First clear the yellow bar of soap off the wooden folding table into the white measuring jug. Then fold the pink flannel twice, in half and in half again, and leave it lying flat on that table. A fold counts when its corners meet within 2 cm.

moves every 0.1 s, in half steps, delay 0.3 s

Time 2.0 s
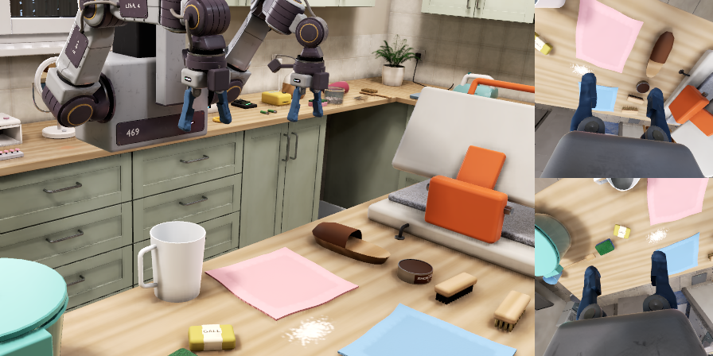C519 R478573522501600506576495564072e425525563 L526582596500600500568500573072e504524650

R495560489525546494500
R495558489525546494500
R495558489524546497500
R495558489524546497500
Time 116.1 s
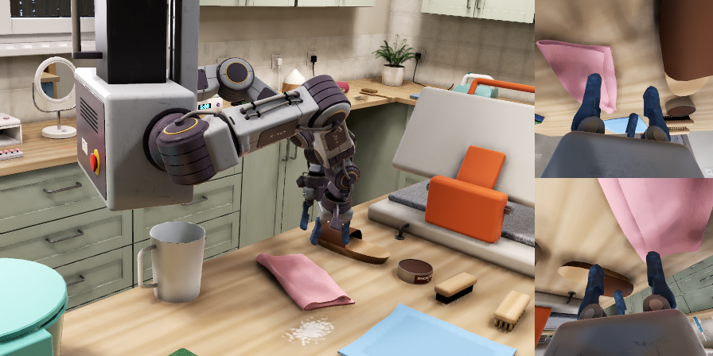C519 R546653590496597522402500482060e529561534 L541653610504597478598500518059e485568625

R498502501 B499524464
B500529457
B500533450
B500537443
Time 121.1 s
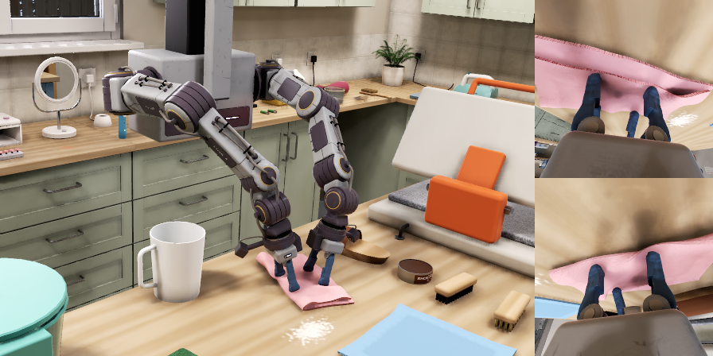C519 R522670570524597511459500591060e465574573 L538670578476597489541500409059e536584635

R498504501498500501490 L501504502500500500490
R498504501500500500490 L499504502500500500490
R498502501500500500490 L499504502500500500490
R498502501500500500490 L499504502500500500490
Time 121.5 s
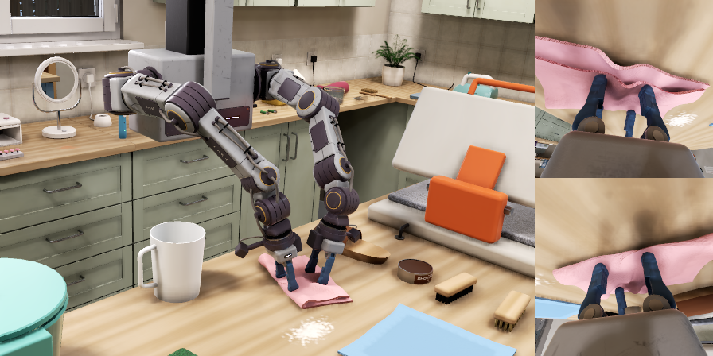C519 R522670570523597511459500591045e465574573 L538670578476597489541500409043e536584635

R498502499500500500490 L501502502500500500490
R499500498500500500490 L501502502500500500490
R500500500500500500490 L498500501502500499490
R500498500498500501491 L498500501502500499492
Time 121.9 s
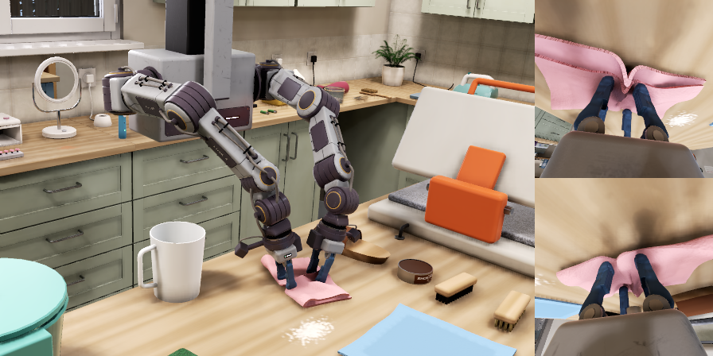C519 R522670570523597511459500591026e465574573 L538670578476597489541500409024e536584636

R498492501498500501493 L501494502500500500494
R498464501498500501494 L501464502500500500495
R500434500498498499500 L500432500498500501500
R504412493493496496500 L502408493493496498500
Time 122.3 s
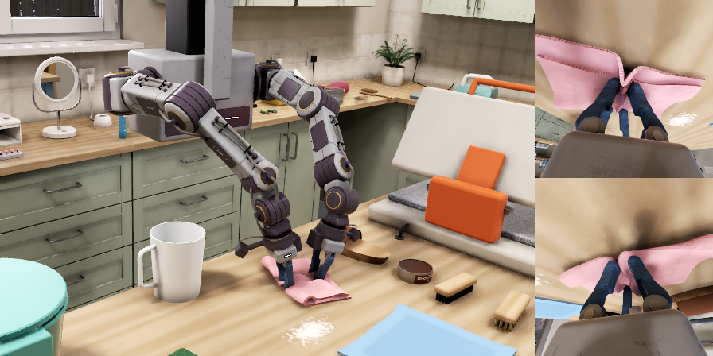C519 R522670570523597511459500591012e465574573 L538670578477597489541500409010e536584635

R509406487486492494500 L503402491486492494500
R513410479476488491500e484430509 L506408486476486491500
R517418474469484488500e488436514 L507416483469484488500e538428543
R518430469464482486500e490446516 L511428480464482486500
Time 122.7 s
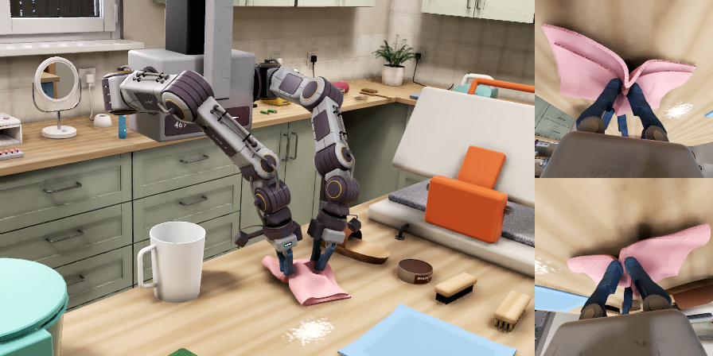C519 R522660569525597508458503591004e463564572 L538660577477597487542498409007e540572638

R520442471461482483500e493452517 L513440479461482483500
R521460473463482480500e496466514 L515458481462484478500
R522474477461484476500e497478509 L516474483461486476500
R523488478463486474500 L518488484463486474500
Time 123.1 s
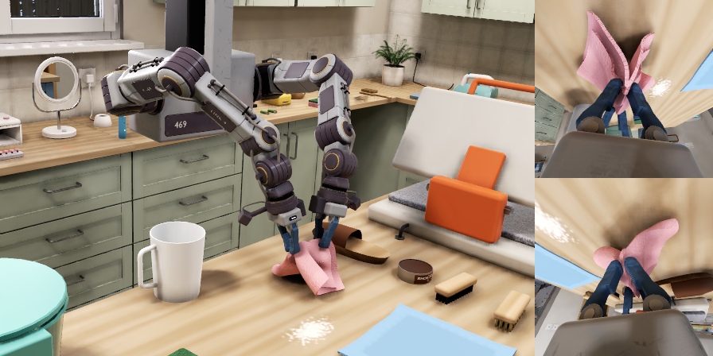C519 R524648566530595497453518586004e461556574 L539648575484595472548483414007e544563643

R523496480464486471500 L519496486463486474500
R521502481464488471500 L519502488464486471500
R521504481464488471500 L519502488464486471500
R522502483463488469500 L517504488463488469500
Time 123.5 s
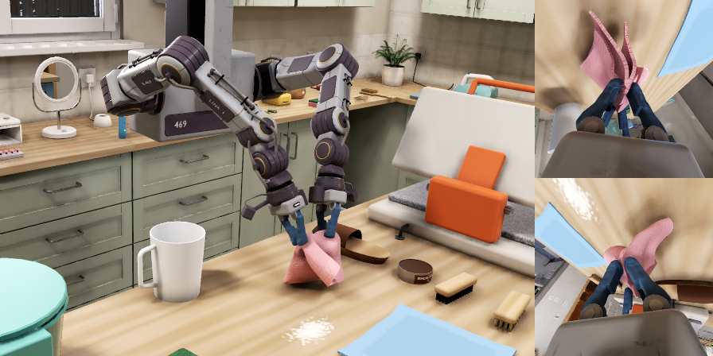C519 R527643561542589481449541575004e461552576 L542643572499588452551459424007e547558647

R522502483466488471500 L517502488466488471500
R515502487475490478500 L512502492475490478500
R508502493
hold
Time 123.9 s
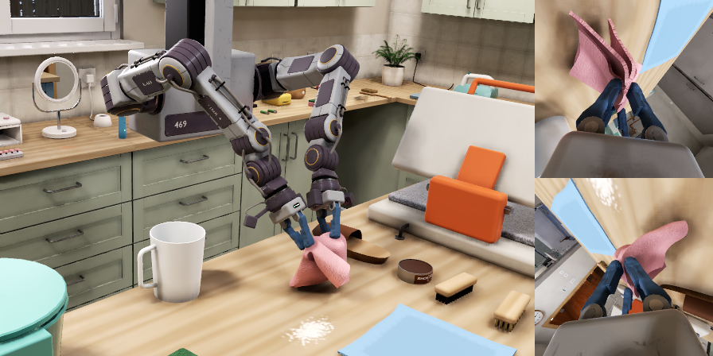C519 R531643558557575468452563561004e462554576 L545643570516575436548437438007e548559647

hold
hold
hold
hold
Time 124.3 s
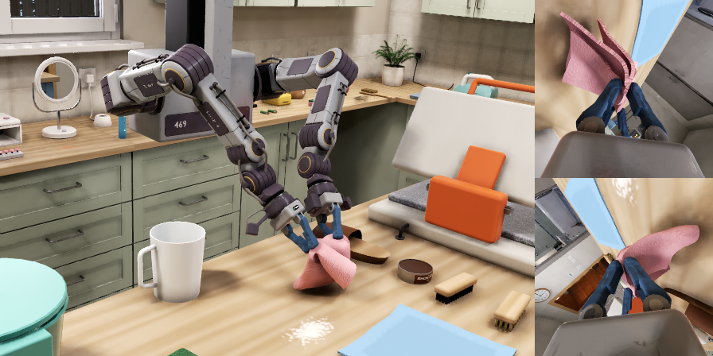C519 R533643557565566462456573552004e463556576 L546643569526566429544427448006e547561646

hold
hold
hold
hold
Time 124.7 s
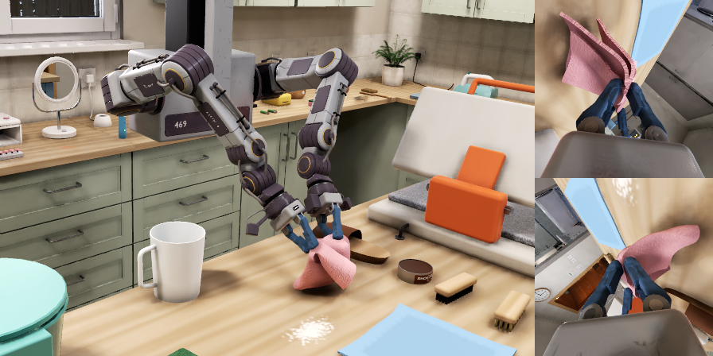C519 R533643557565566462456573552004e463556576 L546643569526566429544427448006e547561646

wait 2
R497490505499504502500
R494480508497508505500
R491470513494510508500
R491468513494510508500
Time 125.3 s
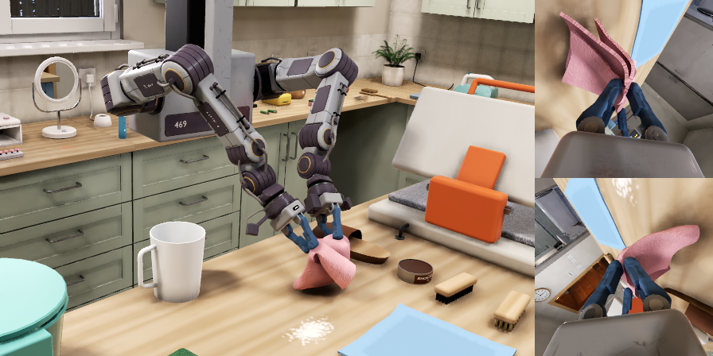C519 R533643557565566462456573552004e463556576 L546643569526566429544427448006e547561646

R493478511494508506500
hold
hold
R500498500
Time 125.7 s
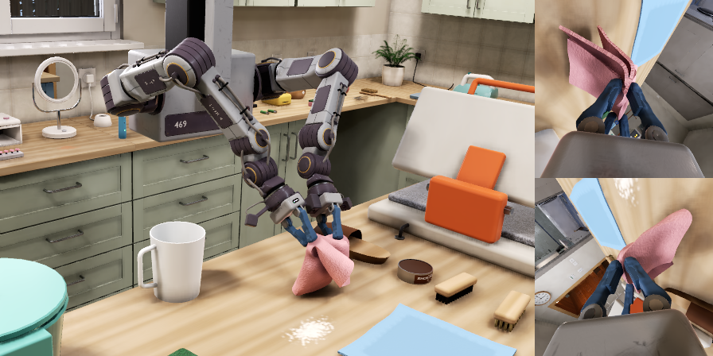C519 R532639559561567458456573552004e464551580 L546643569526566429544427448006e547561646

Re496502493
hold
hold
hold
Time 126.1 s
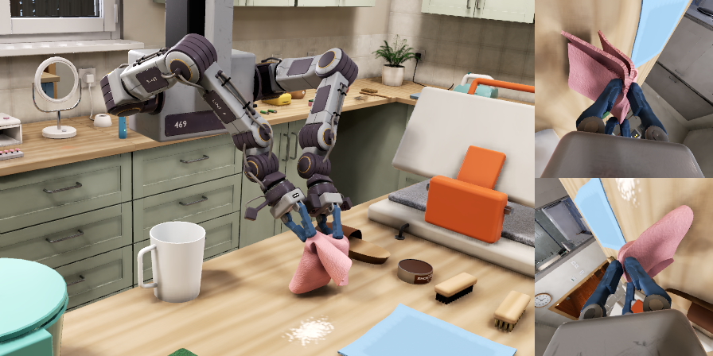C519 R532638559559567456456573552004e464551580 L546643569526566429544427448006e547561646

hold
hold
hold
hold
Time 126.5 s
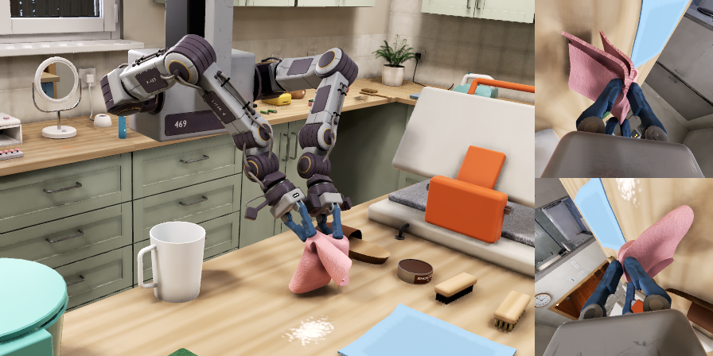C519 R532638559559567456456573552004e464551579 L546643569526566429544427448006e547561646

hold
hold
hold
hold
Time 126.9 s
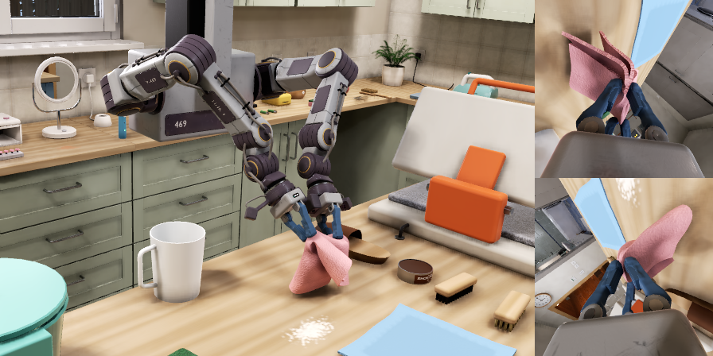C519 R532638559559567456456573552004e464551579 L546643569526566429544427448006e547561646

hold
hold
hold
hold
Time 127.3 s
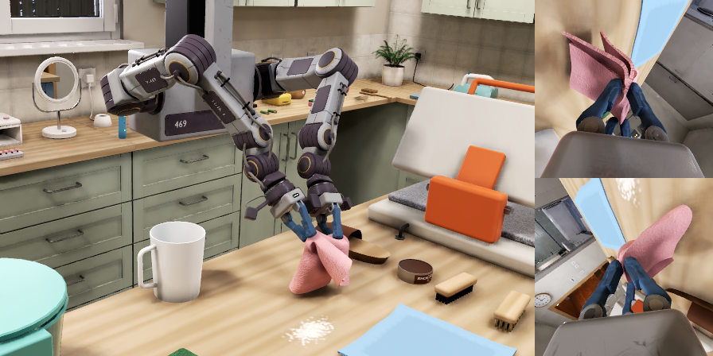C519 R532638559559567456456573552004e464551579 L546643569526566429544427448006e547561646

R499502509515496502500 L499496509513498502500
R497506518530494503500 L495492518527496506500
R496508526542490506500 L491488526538492509500
R494508529546490507500 L492486530545490509500e479474494
R495506531548488506500 L491486532547490511500
